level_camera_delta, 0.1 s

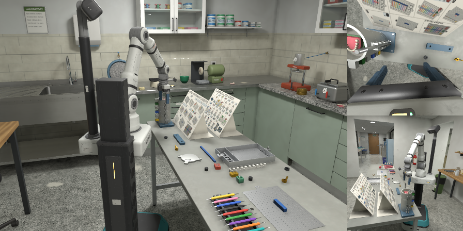R -71 475 1880, 1 100 0, 48 0 -88, 100. Base. Camera 713, 0 30 95, 100 0 0

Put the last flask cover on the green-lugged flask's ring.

R521513442499491500499 B500500500
